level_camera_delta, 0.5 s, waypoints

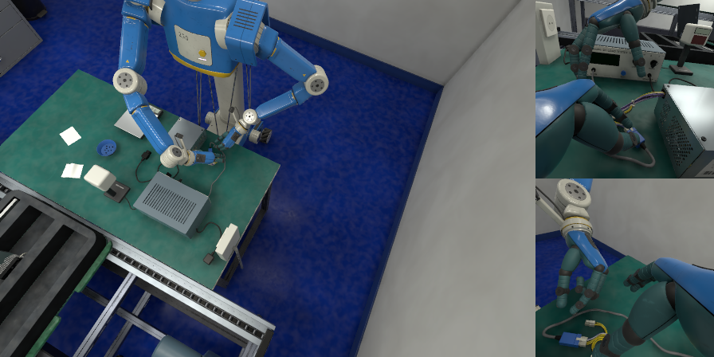R -205 1184 608, 8 87 49, 99 0 -17, 96, tips 16 -9 124, 21 102 125, 4 103 125. L -191 1230 698, -73 67 13, 17 0 98, 2, tips 15 -34 125, 16 -60 126, 6 -43 75. Base. Camera 1297, 4 92 39, 100 -5 0

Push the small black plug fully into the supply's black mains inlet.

R383483502497510501452t499525501i500476500m500475500 L486501508501511504517t500511500i499490500m500500500 B500500500
